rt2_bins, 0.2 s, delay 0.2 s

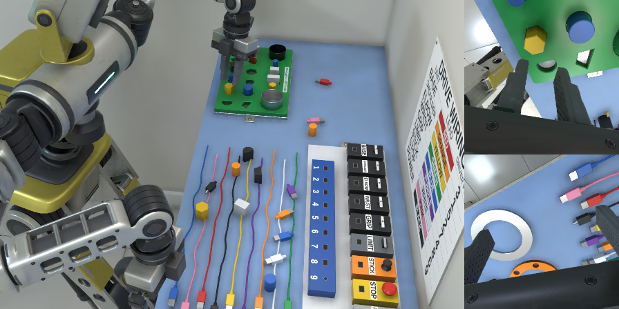R 380 -315 982, 0 0 -100, 0 100 0, 110. L 238 368 927, -5 -20 -98, 96 -28 1, 29. Base. Camera 680 -759 1800, -26 68 -69, 93 36 0

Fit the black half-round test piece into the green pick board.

0 128 128 128 128 128 128 0 150 92 128 146 119 109 181 128 128 128
